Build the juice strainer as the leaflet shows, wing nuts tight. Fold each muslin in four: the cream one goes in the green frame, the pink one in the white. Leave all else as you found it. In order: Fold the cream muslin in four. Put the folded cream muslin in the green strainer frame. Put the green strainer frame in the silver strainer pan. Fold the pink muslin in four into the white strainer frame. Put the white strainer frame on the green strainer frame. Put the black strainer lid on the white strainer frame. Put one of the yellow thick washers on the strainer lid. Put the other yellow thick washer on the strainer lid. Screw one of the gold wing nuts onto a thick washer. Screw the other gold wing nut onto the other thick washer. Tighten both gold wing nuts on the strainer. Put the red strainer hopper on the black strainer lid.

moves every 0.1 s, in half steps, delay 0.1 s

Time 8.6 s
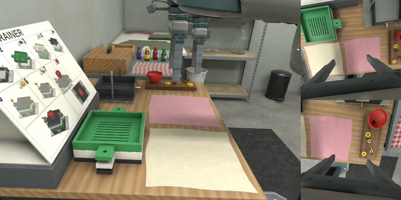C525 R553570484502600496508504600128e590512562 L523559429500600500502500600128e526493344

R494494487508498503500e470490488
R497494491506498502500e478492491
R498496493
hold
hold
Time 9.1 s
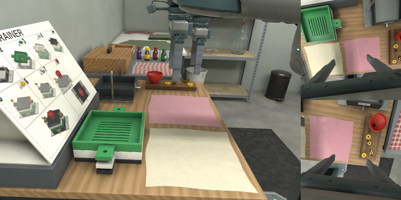C525 R552569482500600500506500600128e585509560 L523559429500600500502500600128e526493344

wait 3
R503498497
R505496497
hold
R503496497
hold
hold
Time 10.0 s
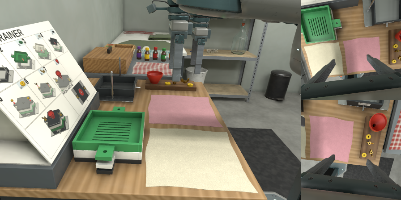C525 R552569482500600500506500600128e584509559 L523559429500600500502500600128e526493344

R504502482500500500491 L499506485500500500494
R504506463500500500466 L494514468500500500478
R504514430 L484530435500502500500
R506520399500500500473 L475544410500502500483
R508524376 L470554389
R508528363500500500477 L468560380500502500483e514538389
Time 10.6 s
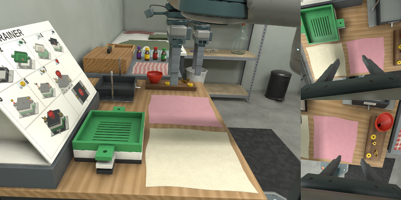C525 R552571473500600500506500600067e575512554 L520563421500600500502500600089e526496336

R508528361 L468562375e521536387
R509528360499500502493 L468562375500504500483e527534389
R511526358 L468562375e531538394
R512522356 L465560377500504500485e534534398
R512518356e413526349 L468558380
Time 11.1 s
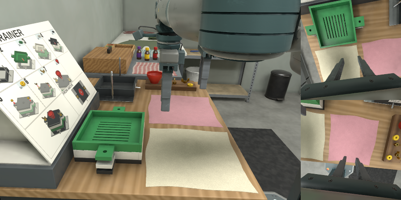C525 R553577445500600500506500600036e550520529 L513576397500600500504500600055e530503313

R512518356 L472556389499502502496
R511514358 L478540415
R514516357 L487526445
R513516359 L494514473
R513516359
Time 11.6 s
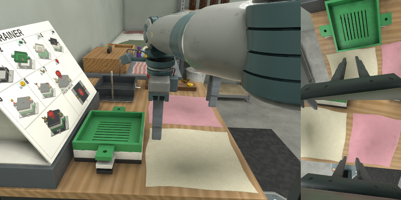C525 R555581416500600501506499600036e535525497 L507586376500600500506500600036e537508297

R511516358 L501500496
R511516358
R512516363
R513516372
R510512396
